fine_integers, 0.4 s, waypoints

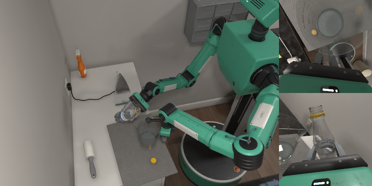R 729 66 218, 80 58 -16, 53 -55 65, 59. L 562 216 168, 1 0 -100, -44 -90 0, 22. Camera 821 832 1237, -14 -66 -74, -98 22 -1
72908,6552,21799,18348,14650,19933,5877,56167,21595,16788,30583,-7048,122,2192

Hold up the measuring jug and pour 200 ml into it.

71777,9657,18712,21710,14745,20749,5276,61846,26478,14895,30899,-5323,249,1360
